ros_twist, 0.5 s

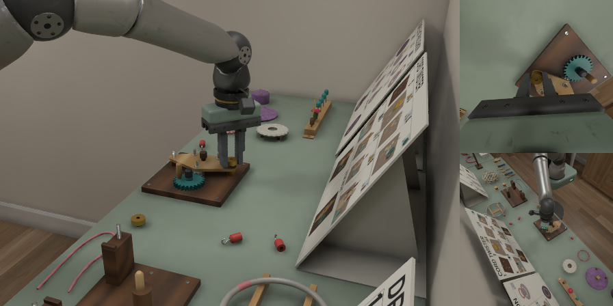R 479 -460 831, 0 0 -100, -70 71 -1, 23. Camera -370 -765 1260, 85 31 -42, 34 -94 0

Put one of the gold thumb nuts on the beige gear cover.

twist: {linear: {x: -0.001, y: 0.000, z: 0.000}, angular: {x: 0.01, y: 0.00, z: -1.28}}
gripper: {position: 0.015}
